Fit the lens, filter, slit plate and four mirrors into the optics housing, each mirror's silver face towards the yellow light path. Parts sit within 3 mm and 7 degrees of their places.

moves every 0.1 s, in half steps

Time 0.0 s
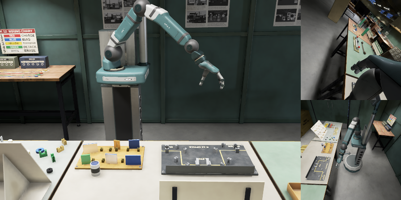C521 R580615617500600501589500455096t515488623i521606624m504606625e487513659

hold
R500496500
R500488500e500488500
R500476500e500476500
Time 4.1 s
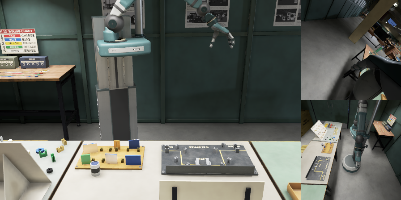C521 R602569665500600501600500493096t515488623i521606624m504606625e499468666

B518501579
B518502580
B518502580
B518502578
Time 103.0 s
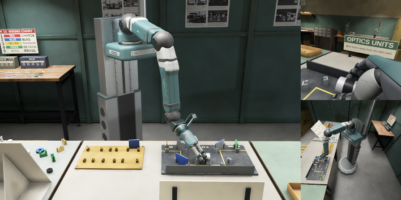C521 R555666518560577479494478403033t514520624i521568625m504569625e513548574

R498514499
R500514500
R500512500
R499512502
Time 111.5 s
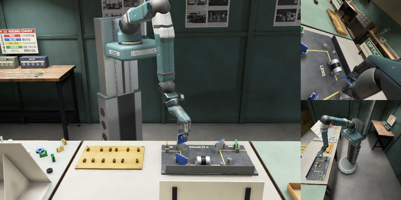C521 R534648534499600494552495414002t515537624i521554625m504554625e509510575

R602500464500486500500
R601500466498486499500
R599498465498486499500
R599498465500488500500
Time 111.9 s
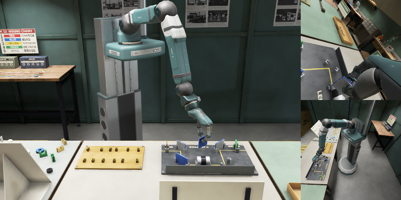C521 R559648525500600493562495421002t515537624i521554625m504554625e517515578

R596498466500488500500
R591500467498490499500
R576506472498492499500
R559516480500494500500
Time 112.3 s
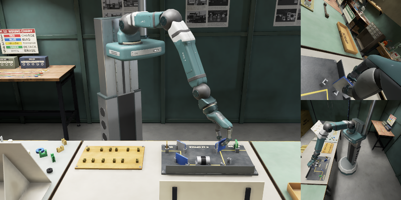C521 R577649518499600493567496426002t515537624i521554625m504554625e523525580

R535530489
R519542495
R508538498
R502526501498500499500
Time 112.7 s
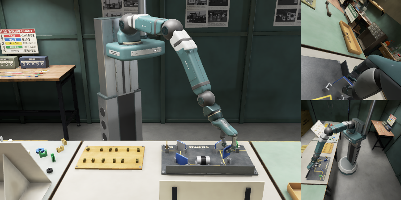C521 R581657517500600494568496427002t515537624i521554625m504554625e524535581

R500512500
hold
R498500499
hold
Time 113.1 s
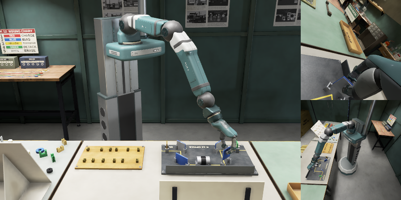C521 R580658517500600493568495427002t515537624i521554625m504554625e524537581

hold
hold
R500506500498500499500
R500512500497498498500
R500514500t500507498m500496498
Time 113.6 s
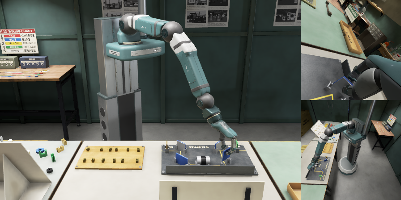C521 R581660517501600492568494427002t515537624i521554625m504554625e524539581

R500512500
R500512500
R500512500498500499500
R500508500
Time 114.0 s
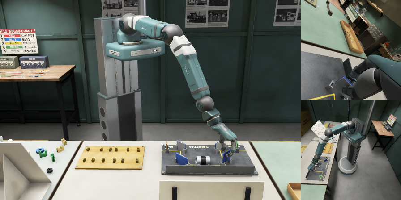C521 R581662517501600491568493427002t515537624i521554625m504554625e524541581

R500508500
R500514500
R497520501
R498520499
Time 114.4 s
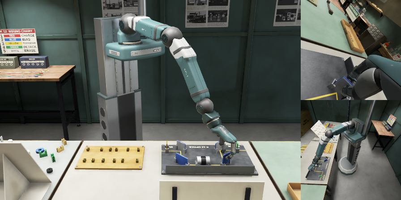C521 R581665517501600491568493427002t515537624i521554625m504554625e524545581

R500518500
R500510500
hold
hold
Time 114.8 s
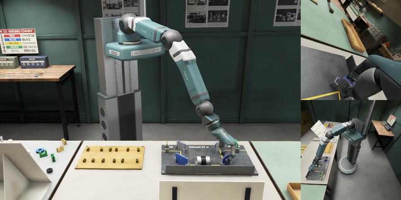C521 R581668517501600491568493427002t515537624i521554625m504554625e523547582

Rt500506498i500497499m500498499
Rt500502500i500499500m500499500
Rt500499500i500501500m500501500
Rt500497500i500503500m500503500
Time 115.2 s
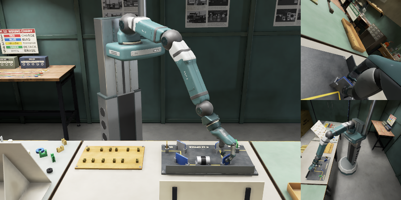C521 R581668517501600491568492427003t515536624i521554625m504554625e523547582

Rt500495500i500505500m500505500
Rt500492500i500510500m500509500
Rt500495500i500508500
Rt500498500
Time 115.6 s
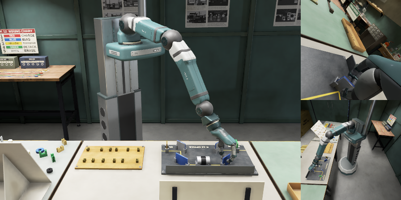C521 R580668517501600491568493427019t515529624i521563625m504563625e523548582

Ri500501500
hold
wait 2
R500488500
R500472500
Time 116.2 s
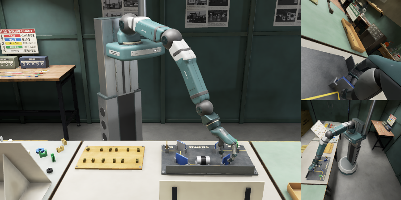C521 R580666517501600491568493427020t515529624i521564625m504564625e523546582

R500452500
R498434499
R498426499
R500430500
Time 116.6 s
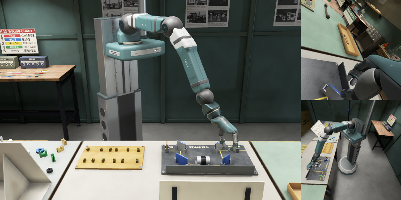C521 R580652517501600490568492427020t515529624i521564625m504564625e524533581

R500446500
R500466500
R500484500
hold
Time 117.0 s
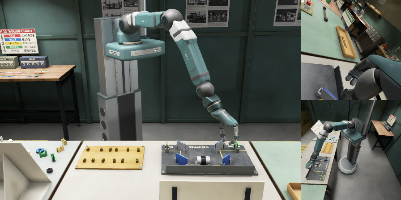C521 R580645517501600491568492427020t515529624i521564625m504564625e524525581

hold
hold
hold
hold
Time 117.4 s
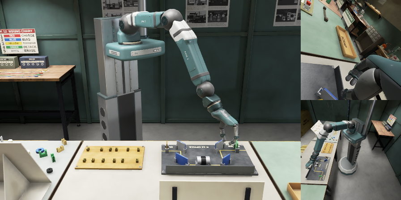C521 R580645517501600491568493427020t515529624i521564625m504564625e524525581

hold
hold
hold
hold
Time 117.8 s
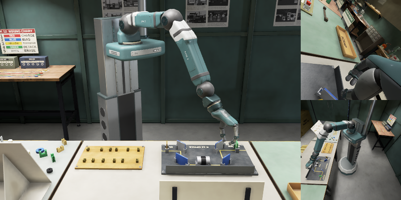C521 R580645517501600491568493427020t515529624i521564625m504564625e524525581

done
